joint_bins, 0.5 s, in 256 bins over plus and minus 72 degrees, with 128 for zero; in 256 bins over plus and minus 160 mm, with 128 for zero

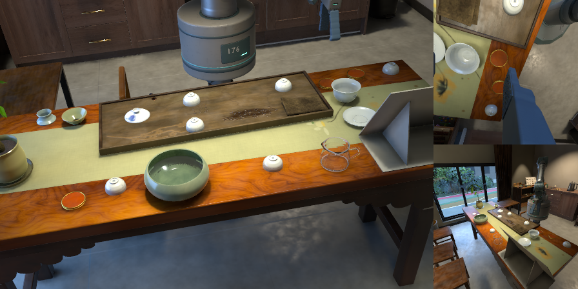R joints -16 28 101 4 57 -58, 527 157 231, -12 3 -99, -94 32 13, 90. Torso joints 198. Base. Camera 1758 -952 977, -70 36 -61, 50 86 -6

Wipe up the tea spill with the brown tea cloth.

129 128 128 128 128 127 255 128 141 98 128
